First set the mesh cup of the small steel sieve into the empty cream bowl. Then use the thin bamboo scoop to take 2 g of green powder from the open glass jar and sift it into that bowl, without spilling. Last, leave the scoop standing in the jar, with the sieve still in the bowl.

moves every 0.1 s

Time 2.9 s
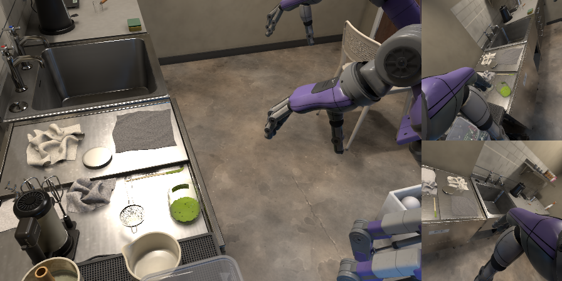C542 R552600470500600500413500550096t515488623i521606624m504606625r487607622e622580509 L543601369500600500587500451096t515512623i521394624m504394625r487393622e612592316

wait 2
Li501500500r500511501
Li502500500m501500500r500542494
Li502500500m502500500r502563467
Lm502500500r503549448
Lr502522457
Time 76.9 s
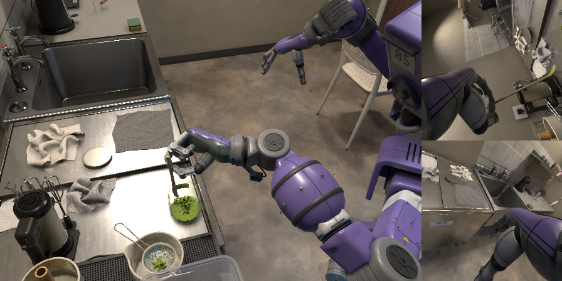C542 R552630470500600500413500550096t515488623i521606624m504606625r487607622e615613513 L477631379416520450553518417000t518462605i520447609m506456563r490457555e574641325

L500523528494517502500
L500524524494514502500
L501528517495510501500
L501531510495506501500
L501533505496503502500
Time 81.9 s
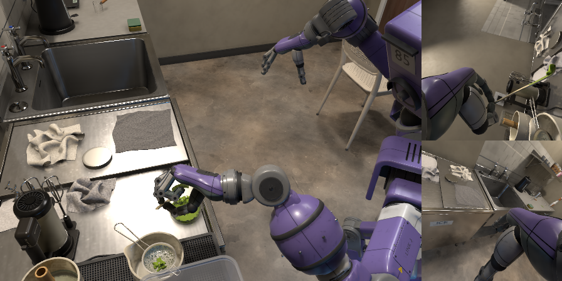C542 R552630470500600500413500550096t515488623i521606624m504606625r487607622e615613513 L475636355428559464568552449000t518462605i520447609m506456563r490457555e575661322

L510496469497479500500
L509497468495479499500
L508499467494478498500
L508499468493478498500
L507499468493479498500
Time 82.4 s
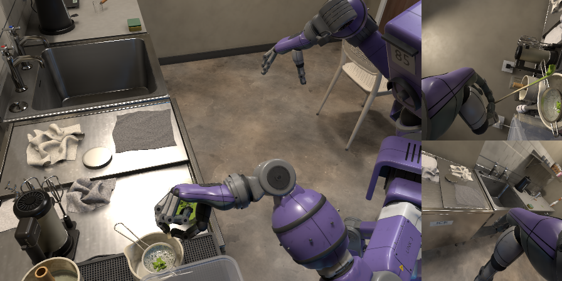C542 R552630470500600500413500550096t515488623i521606624m504606625r487607622e615613513 L481634338448555435584548473000t518462605i520447609m506456563r490457555e575658322

L505499471492480498500
L502500479489483496500
L498499490485486494500
L493499505481492490500
L489500516477497487500
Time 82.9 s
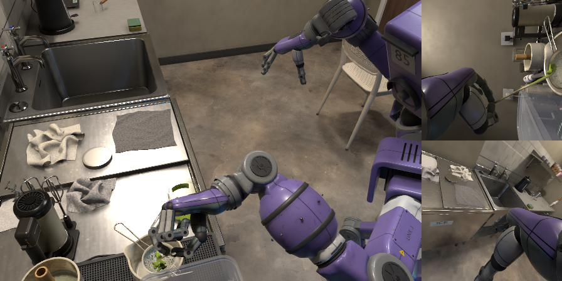C542 R552630470500600500413500550096t515488623i521606624m504606625r487607622e615613513 L482633329472541413592536487000t518462605i520447609m506456563r490457555e573646324

L487501523476500486500e488464517
L486501525475500485500e486466521
L485501525476500486500e484471524
L486501523478501487500e486474524
L489502518483501490500e489482520
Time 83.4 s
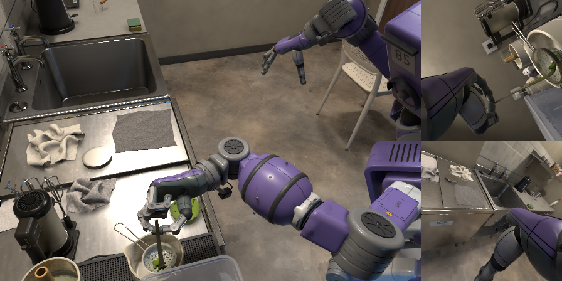C542 R552630470500600500413500550096t515488623i521606624m504606625r487607622e615613513 L475633340478507403598505479000t518462605i520447609m506456563r490457555e566630335

L493501512489500493500
L497501506495500497500
hold
hold
hold
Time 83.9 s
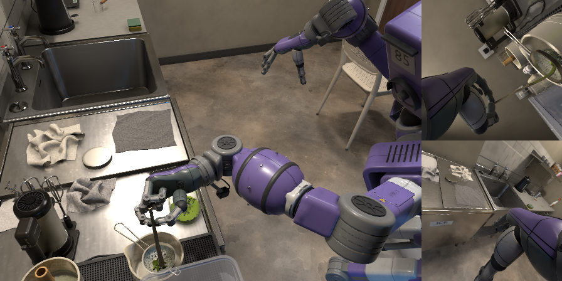C542 R553630470500600500413500550096t515488623i521606624m504606625r487607622e615613513 L473633344478498402598497479000t518462605i520447609m506456563r490457555e564626339

hold
hold
hold
hold
hold
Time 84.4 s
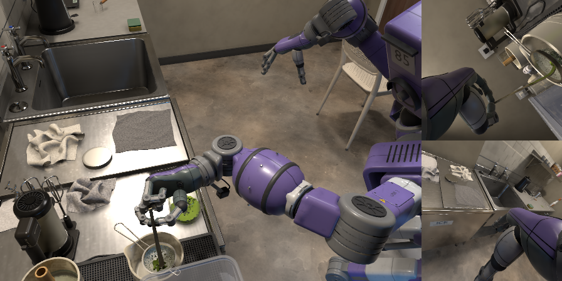C542 R552630470500600500413500550096t515488623i521606624m504606625r487607622e615613513 L473633344478498402598497478000t518462605i520447609m506456563r490457555e564627339

hold
hold
hold
hold
L504501493506500503500
